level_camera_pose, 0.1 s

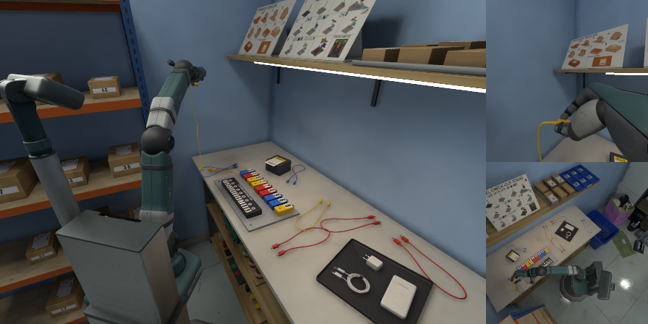R -239 170 1229, -35 62 70, 69 -34 64, 2, tips 16 33 125, 16 56 126, 7 45 63. Base. Camera 742, -1 45 89, 100 3 0
R440542557465562570569466564002t500500500i500500500m500500500 B500500500

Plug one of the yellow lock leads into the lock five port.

R441539558465561571569466564000t500518494i503484494
